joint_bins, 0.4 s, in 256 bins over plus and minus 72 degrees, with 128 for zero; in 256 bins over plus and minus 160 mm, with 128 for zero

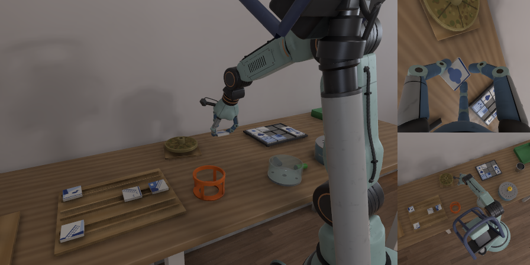R joints 17 -9 112 1 35 69, 476 -140 890, 43 -18 -88, 4 -97 22, 45, tips 0 -35 147, 17 9 142, -32 18 147. Torso joints 27. Base. Camera -61 614 1260, 60 -70 -39, -76 -64 -2

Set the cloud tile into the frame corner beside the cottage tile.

160 139 117 160 136 78 53 128 128 128 128 128 128 128 128 128 128 128 128 128
